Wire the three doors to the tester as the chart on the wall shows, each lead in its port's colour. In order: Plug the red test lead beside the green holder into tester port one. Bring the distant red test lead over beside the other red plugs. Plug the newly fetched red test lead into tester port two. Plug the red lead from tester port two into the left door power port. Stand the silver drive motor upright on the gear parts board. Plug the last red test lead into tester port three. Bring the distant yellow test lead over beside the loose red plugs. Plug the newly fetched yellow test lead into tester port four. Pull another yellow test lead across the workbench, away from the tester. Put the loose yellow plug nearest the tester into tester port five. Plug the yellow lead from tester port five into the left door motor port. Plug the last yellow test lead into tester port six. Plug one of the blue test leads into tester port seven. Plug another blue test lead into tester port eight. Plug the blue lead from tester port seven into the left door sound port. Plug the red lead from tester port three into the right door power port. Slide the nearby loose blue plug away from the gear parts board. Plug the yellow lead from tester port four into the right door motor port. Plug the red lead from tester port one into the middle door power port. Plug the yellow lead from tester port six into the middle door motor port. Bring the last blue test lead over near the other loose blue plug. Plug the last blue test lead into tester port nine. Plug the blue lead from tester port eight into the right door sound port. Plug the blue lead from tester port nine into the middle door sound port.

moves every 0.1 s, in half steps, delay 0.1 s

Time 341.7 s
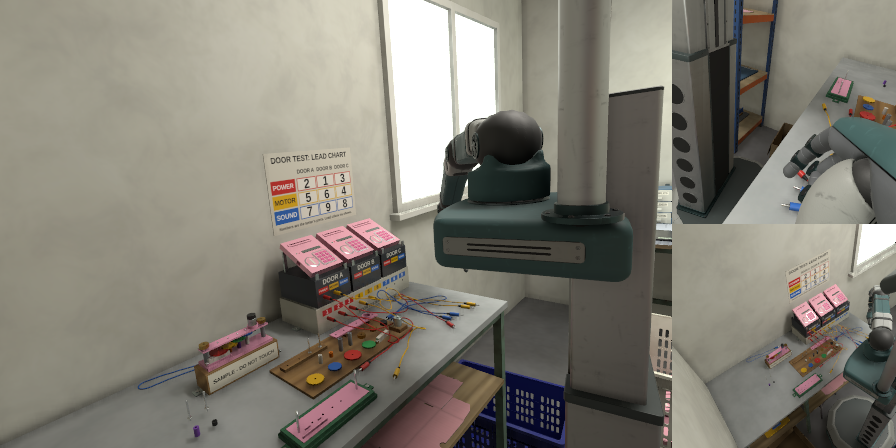C510 R605595534539585465434499425047t515504623i515590624m506543574e592503502

hold
R497500500
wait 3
R500502500
R500514500e500516500
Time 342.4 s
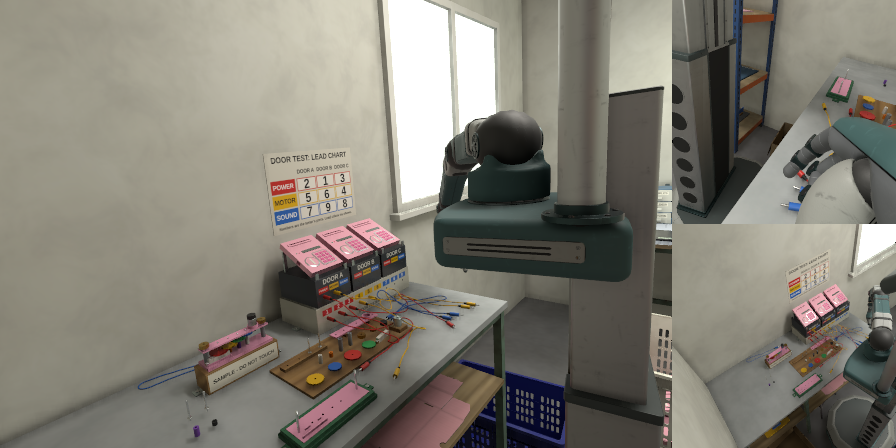C510 R605595534539585465434500425047t515504623i515590624m506543574e592503502

R500528500e500530500
R500544500e500546500
R500548500e500550500
R500542500e500544500
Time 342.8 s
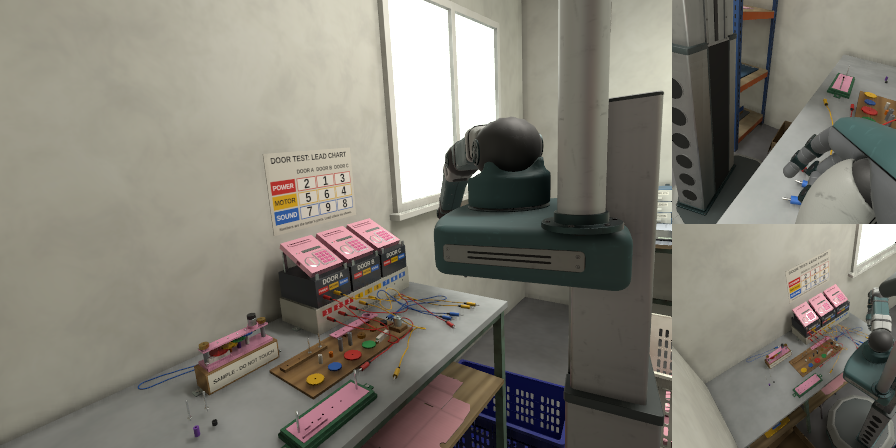C510 R605602534539585465434499425047t515504623i515590624m506543574e592512502

R500534500e498534501
R500532500e500532500
R500532500e500532500
R498528501e498528501
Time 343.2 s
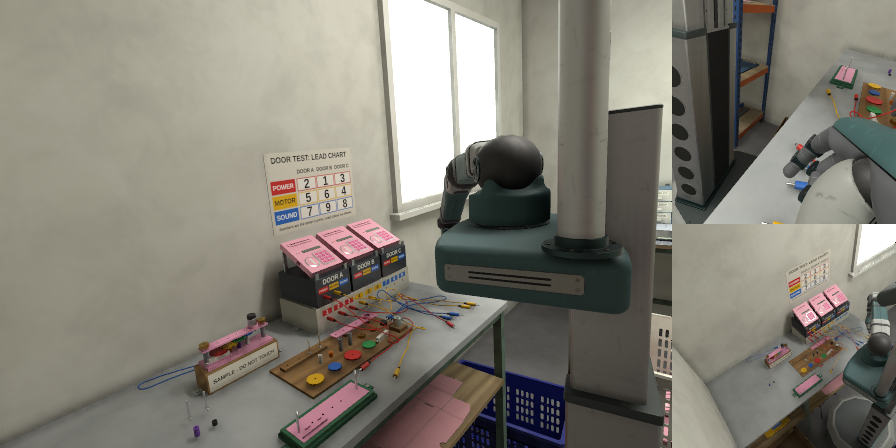C510 R605611534539585465434499425047t515504623i515590624m506543574e592519502

R499536498e498536501
R499536498e498534501
R500534500e498534501
R500534500e500534503
